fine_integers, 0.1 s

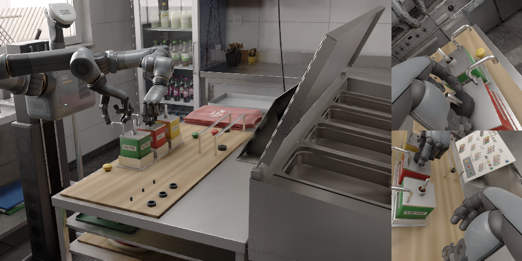R 529 -279 233, -2 -2 -100, 58 81 -3, 36, tips 17 21 124, 26 73 125, 6 73 125, -13 40 66. L 513 -23 159, -1 1 -100, -10 99 1, 25, tips 16 -18 123, 26 -74 124, 6 -45 63, -13 -42 56. Base. Camera 1390 -1450 649, -41 86 -31, 90 43 -2
52859,-27919,23319,-9613,-29759,361,3627,1693,2059,12371,2593,7342,12493,560,7328,12450,-1312,4034,6633,51250,-2337,15895,1583,-31252,-112,2457,1625,-1830,12340,2598,-7369,12441,560,-4505,6292,-1347,-4183,5642,0,0,0

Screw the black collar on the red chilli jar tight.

52822,-27954,23333,-9617,-29768,363,3646,1704,2115,12361,2617,7320,12491,560,7334,12447,-1343,3986,6612,51177,-2217,15896,7692,-30318,-55,2613,1632,-1766,12341,2589,-7482,12440,560,-4405,6742,-1347,-4132,5992,-3,-1,3
